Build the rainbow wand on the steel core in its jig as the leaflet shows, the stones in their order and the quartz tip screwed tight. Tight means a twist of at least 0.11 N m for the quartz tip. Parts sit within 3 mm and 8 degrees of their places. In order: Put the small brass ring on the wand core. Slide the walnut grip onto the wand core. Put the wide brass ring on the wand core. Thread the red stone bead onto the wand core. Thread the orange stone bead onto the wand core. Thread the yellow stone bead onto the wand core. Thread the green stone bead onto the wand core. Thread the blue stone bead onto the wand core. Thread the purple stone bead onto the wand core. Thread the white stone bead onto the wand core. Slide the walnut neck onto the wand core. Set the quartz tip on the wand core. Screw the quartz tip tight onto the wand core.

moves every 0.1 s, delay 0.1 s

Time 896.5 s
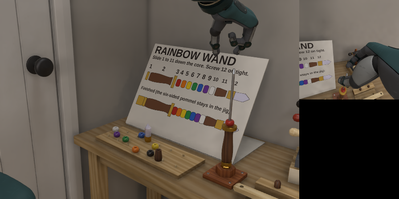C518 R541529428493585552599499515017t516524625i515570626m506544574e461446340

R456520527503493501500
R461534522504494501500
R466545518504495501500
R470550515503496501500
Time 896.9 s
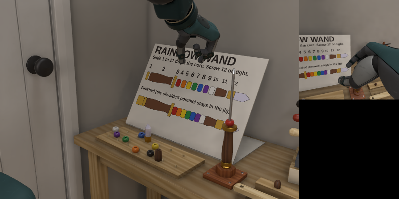C518 R524539438487582555597499524017t516524625i515570626m506544574e458446343

R473551513503496501500
R474551512504497501500
R474552512504497501500
R474552512503496501500
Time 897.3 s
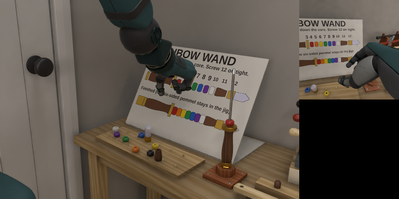C518 R513561443483580558596499529017t516524625i515570626m506544574e463452354

R473551512503496501500
R473550512503497502500
R473547512503496502500
R474542512503496501500
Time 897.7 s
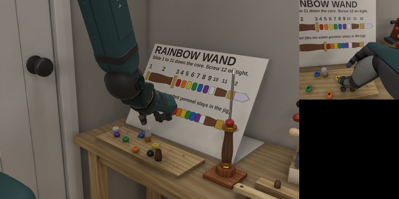C518 R502582448478577560594500534017t516524625i515570626m506544574e468462369

R476534511503496501500
R477527510502496501500
R482519509502497501500
R488511506501498501500
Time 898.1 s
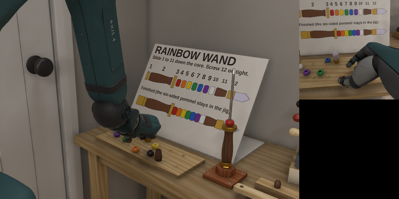C518 R492595453474575561592500540017t516524625i515570626m506544574e469474381

R493505503
hold
hold
hold
R504506502
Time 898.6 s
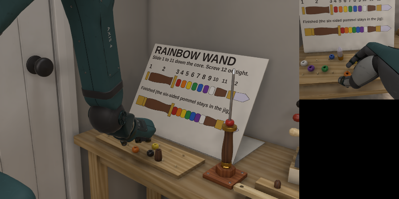C518 R490597454472574561591500541017t516524625i515570626m506544574e468476384

R507511503500501500500
R507512503
R504511501
R501508500
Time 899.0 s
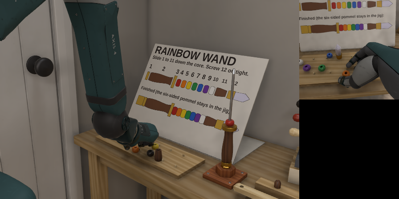C518 R492601455473574561592500540017t516524625i515570626m506544574e470480386

R501506500
hold
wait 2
Rt499507500i500494500
hold
